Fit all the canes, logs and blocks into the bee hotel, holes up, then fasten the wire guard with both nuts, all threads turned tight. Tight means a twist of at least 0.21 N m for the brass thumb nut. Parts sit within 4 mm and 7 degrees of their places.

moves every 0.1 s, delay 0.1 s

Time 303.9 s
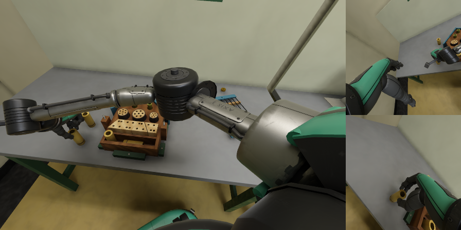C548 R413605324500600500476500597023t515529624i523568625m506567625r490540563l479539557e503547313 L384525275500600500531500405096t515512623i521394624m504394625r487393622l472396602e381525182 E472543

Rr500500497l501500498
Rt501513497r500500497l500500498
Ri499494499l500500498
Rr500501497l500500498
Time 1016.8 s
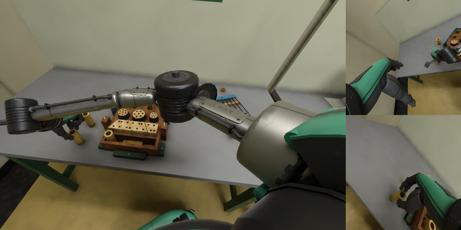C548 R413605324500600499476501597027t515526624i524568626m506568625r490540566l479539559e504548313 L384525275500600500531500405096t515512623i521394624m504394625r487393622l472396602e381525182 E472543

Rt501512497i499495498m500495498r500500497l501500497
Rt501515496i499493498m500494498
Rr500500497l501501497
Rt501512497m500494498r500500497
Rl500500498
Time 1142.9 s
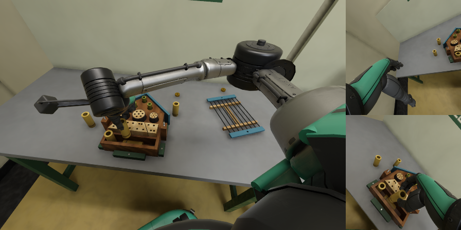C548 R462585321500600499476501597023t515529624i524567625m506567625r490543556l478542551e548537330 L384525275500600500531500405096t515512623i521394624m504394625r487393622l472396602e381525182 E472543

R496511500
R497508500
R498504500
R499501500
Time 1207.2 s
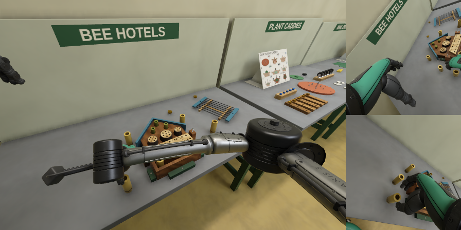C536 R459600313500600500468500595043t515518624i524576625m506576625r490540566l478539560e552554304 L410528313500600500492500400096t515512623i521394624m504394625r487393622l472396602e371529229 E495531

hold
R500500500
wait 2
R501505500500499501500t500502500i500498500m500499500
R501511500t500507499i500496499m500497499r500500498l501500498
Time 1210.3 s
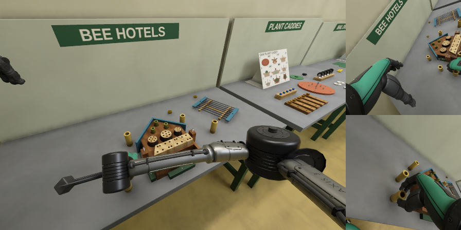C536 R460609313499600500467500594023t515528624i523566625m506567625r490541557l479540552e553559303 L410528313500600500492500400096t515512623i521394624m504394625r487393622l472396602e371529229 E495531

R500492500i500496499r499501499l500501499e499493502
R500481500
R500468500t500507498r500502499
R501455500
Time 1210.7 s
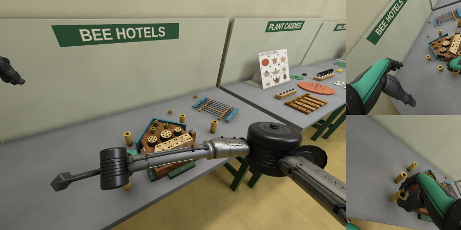C536 R459604313499600500467500594023t515529624i524566625m506568625r490542556l478542551e553556303 L410528313500600500492500400096t515512623i521394624m504394625r487393622l472396602e371529229 E495531

R502444501r500501500e498476506
R512446507t501509498e508475505
R529459517t501510498i499495499m500496499e527482502
R544475527e544489498
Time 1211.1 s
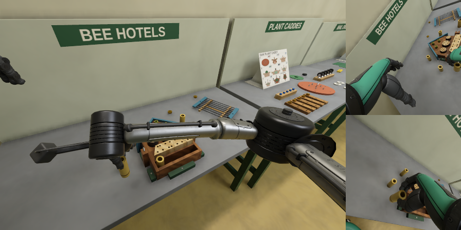C536 R463583315499600500467500594023t515528624i524566625m506567625r490543556l478542551e554548306 L410529313500600500492500400096t515512623i521394624m504394625r487393622l472396602e372529229 E495531

R552489532m500495499e552495494
R552497533
R550503531t501508498
R543507526t501507499i499496499m499496499
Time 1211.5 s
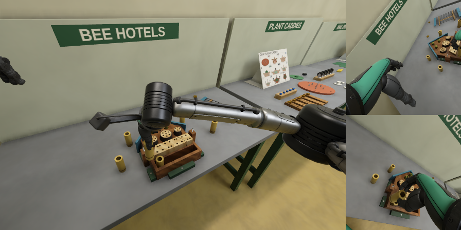C536 R483579328499600500467500594023t515529624i524566626m507567626r490543556l478542551e573545303 L410528313500600500492500400096t515512623i521394624m504394625r487393622l472396602e371529229 E495531

R533513520t501506499m499497499
R521515513i499497499r500500501l501500501
R510513507t501505499m500498499r500499502
R504508503i500498499r500499502l501499502
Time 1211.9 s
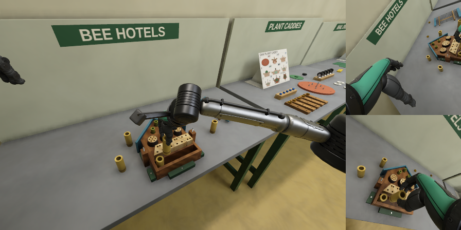C536 R495584335499600499467500594024t515528624i523566625m506567625r490543557l478542551e587548298 L410528313500600500492500400096t515512623i521394624m504394625r487393622l472396602e371529229 E495531

R500505501t501504499r500499502l500499502
Rt501505499i500497499
R500501499t501507498i499496499m500497499
Rt501509498r500501499l500500499
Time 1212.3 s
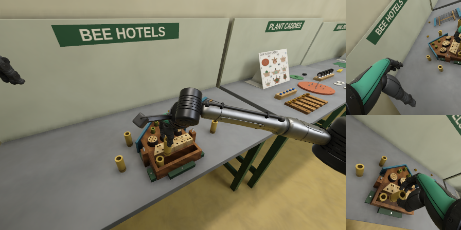C536 R495586336499600499467500594024t516528625i524567625m506567625r490542559l478541553e588549297 L410528313500600500492500400096t515512623i521394624m504394625r487393622l472396602e371529229 E495531

Ri499495499m500496499r500501498l500501499
Rt500510498l500501498
Rr500501498
Rt500509498
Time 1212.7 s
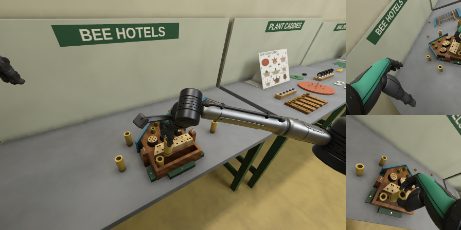C536 R495586336500600499467500594023t515529624i524567625m506567625r490543557l478541552e588549297 L410528313500600500492500400096t515512623i521394624m504394625r487393622l472396602e371529229 E495531

R500500499500500499500t501508498
R501502499501500498500t501506498i500496499
R501506499501500498500m500497498
R500510499t500506499m500497499r500499501l501500501e499500500
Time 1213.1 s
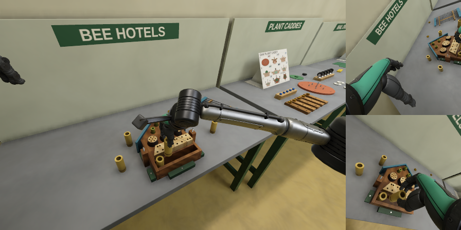C536 R496587335501600500467500594023t515528624i524566625m506567625r490543556l478541551e587549297 L410528313500600500492500400096t515512623i521394624m504394625r487393622l472396602e371529229 E495531

R499512499500500499500t500508498
R498511498t501511497i499495499m500495499
R497510497r499501499l500500499
R497506498t501510498
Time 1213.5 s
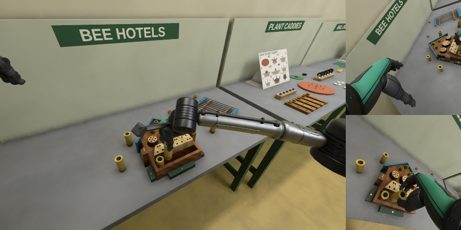C536 R495592335502600500467501594023t515529624i524566625m506567625r490542557l479541552e587550297 L410529313500600500492500400096t515512623i521394624m504394625r487393622l472396602e371529229 E495531

R498503500t501509498i499494499
hold
Rt501508498i499495499m500496499
Rt501507498i499496499m500497499
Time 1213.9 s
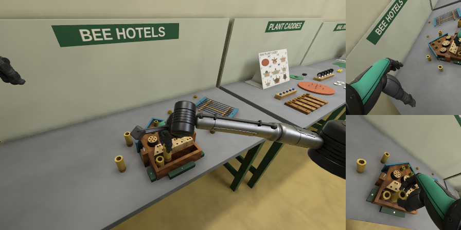C536 R494593335502600500467501594023t515529624i524566625m506567625r490543556l478541551e586551297 L410529313500600500492500400096t515512623i521394624m504394625r487393622l472396602e371529229 E495531

Rt501506499i499497499
Rt501505499r500499501l501500501
Rm501498499r500499502l501499502
R501500499500500501500t500505499
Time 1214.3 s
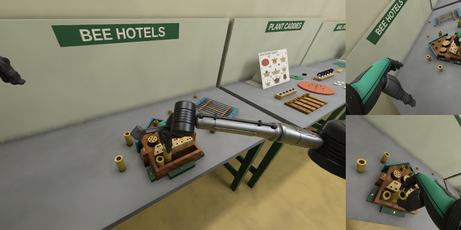C536 R494593335502600500467501594024t515528624i523566625m506567625r490543557l478541552e586551297 L410529313500600500492500400096t515512623i521394624m504394625r487393622l472396602e371529229 E495531

R501501499501500502500
R501504499t500506498r500500501
R500507500
R500511500t501507498m500497499
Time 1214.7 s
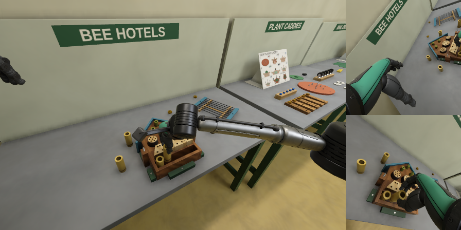C536 R495594334501600501467499594024t515528624i523566625m507568625r490542559l479540553e587551297 L410529313500600500492500400096t515512623i521394624m504394625r487393622l472396602e371529229 E495531

R499515500t501509498i500496499m499496499r500500499
R500518500t501511498i500494499m499495499r500501498l500501499
R500519499m500495498
R500515500r500501498l500501498
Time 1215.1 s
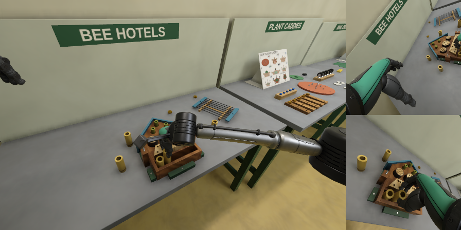C536 R494600334501600501467499594023t515529624i524566625m506567625r490543558l478541552e587554296 L410529313500600500492500400096t515512623i521394624m504394625r487393622l472396602e371529229 E495531

Rt501509498i499495499
Rt501507498i499496499m500497499
R500499499t501506499i499497499m500498500l500500501
Rt501505499r500499501
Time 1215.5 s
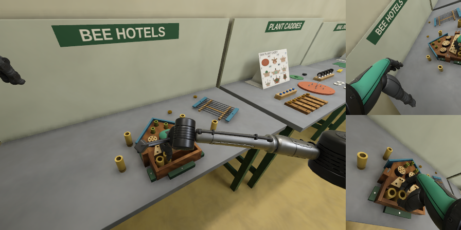C536 R494603334501600501467499594023t515528624i524566626m506567625r490543556l478542551e587556296 L410529313500600500492500400096t515512623i521394624m504394625r487393622l472396602e371529229 E495531

Ri499498499r500499502l501499502
Rt501504499r500499503l501499502
Rt500502500i500499500m500499500r500500501l500500501
Rt499500500i500499500m500500499r500501498l500501499
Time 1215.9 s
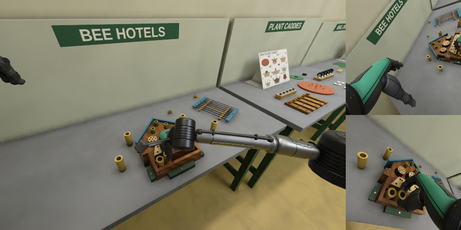C536 R494603334501600501467499594024t515528624i524567625m506568626r490542559l478541553e587556295 L410529313500600500492500400096t515512623i521394624m504394625r487393622l472396602e371529229 E495531

Rt500499500i500501500m500501500r500500498
Rt500499500i500502500m500502500r500500498l500500499
Rt500498500i500503500m500503500
Rt500497500i500503500m500503500
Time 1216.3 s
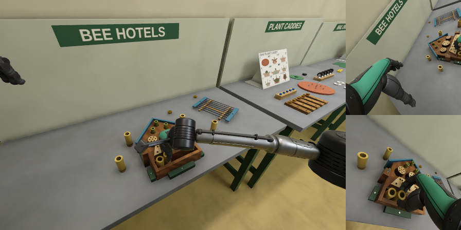C536 R494603334501600501467499594027t515526625i524568625m506569626r490542557l478541552e587556295 L410529313500600500492500400096t515512623i521394624m504394625r487393622l472396602e371529229 E495531

R500500500t500497500m500501500r500500503l501499502
Rr500499504l501498503
Rr500497505l501497504
Rr500498505l501499505
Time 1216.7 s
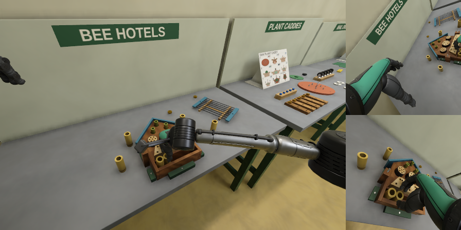C536 R494603334501600501467499594032t515523625i524571625m507571625r490542560l478540554e587556295 L410529313500600500492500400096t515512623i521394624m504394625r487393622l472396602e371529229 E495531

Rr500499505
Rr500501503l500501503
Rr500500502
Rl500500501
hold
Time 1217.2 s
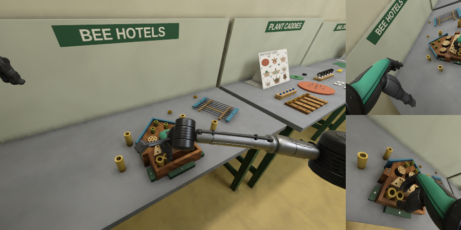C536 R494603334501600501467499594032t515523625i524571625m506571625r490540566l479539559e587556295 L410529313500600500492500400096t515512623i521394624m504394625r487393622l472396602e371529229 E495531

hold
R500494500
R500489500
R500488500
R503491502t500498500i500502500m500502500
R513485511t500494500i500505500m500505500e510488498
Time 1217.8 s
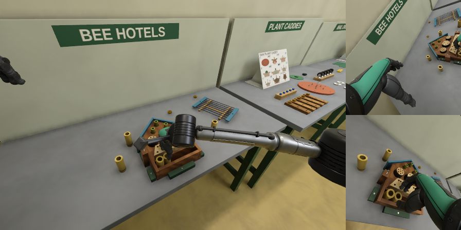C536 R494600334501600501467499594032t515523625i524571625m506571625r490540566l479539559e587555296 L410529313500600500492500400096t515512623i521394624m504394625r487393622l472396602e371529229 E495531

R526477523i500505500
R538480535
R545490541
R548497544
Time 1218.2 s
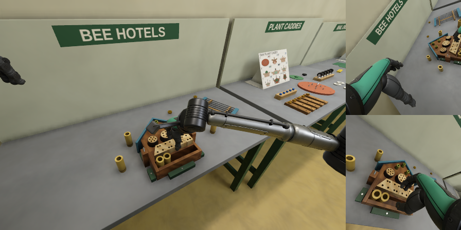C536 R503593343501600501467499594043t515518625i524576625m507576626r490540566l479539559e593550294 L410529313500600500492500400096t515512623i521394624m504394625r487393622l472396602e372529229 E495531

R549498545
R549499545499501501500e514493490
R549499545e510493493
R549500545
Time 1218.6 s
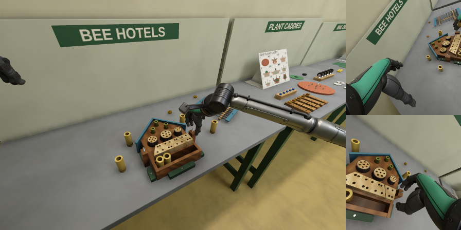C536 R523593361500600500467500594043t515518625i524576625m507576626r490540566l479539559e601548289 L410529313500600500492500400096t515512623i521394624m504394625r487393622l472396602e371529229 E495531

R548500544
R547502543
R544505540
R535513532
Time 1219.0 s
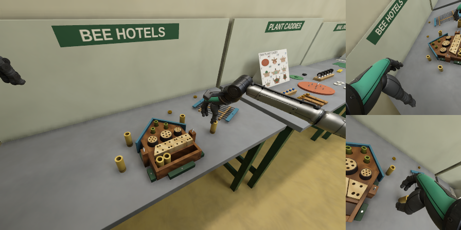C536 R542593379500600499468500595043t515518625i524576625m507576626r490540566l479539559e601547288 L410529313500600500492500400096t515512623i521394624m504394625r487393622l472396602e371529229 E495531

R524518523
R512517512
R505512504
R500507501
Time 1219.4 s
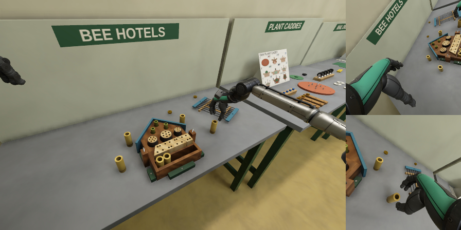C536 R553599389500600499468501595043t515518625i524576625m507576626r490540566l479539559e598549290 L410529313500600500492500400096t515512623i521394624m504394625r487393622l472396602e371529229 E495531

R500504500
hold
hold
hold
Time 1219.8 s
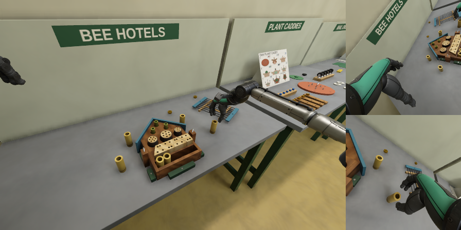C536 R554601390500600500468500595043t515518625i524576625m507576626r490540566l479539559e598550291 L410529313500600500492500400096t515512623i521394624m504394625r487393622l472396602e371529229 E495531

R500506500t500501500i500499500m500499500
R500512500t500504500i500497500m500497500
R500518500t501506499i500498499m500498499
R500517501t501510499i499496500m500496499r500501498l500500498e498503501
R500514500t501500500i500499500m500499500r500500501l501500500
